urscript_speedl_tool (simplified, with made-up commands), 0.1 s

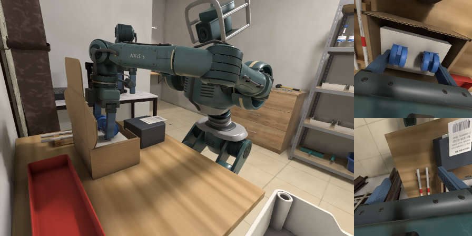R -207 121 713, 0 100 0, 66 0 -75, 110. L -204 201 466, -6 100 -6, 66 0 -76, 95. Base. Camera 296, 2 31 95, 100 -8 0

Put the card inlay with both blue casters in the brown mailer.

right: speedl(in_tool([0.000, 0.000, 0.000, 0.00, 0.00, 0.00]), a=5)
right: rq_move(0)
left: speedl(in_tool([0.014, 0.002, 0.112, 0.00, 0.00, 0.00]), a=5)
left: rq_move(39)
set_base([0.000, 0.000, 0.00])
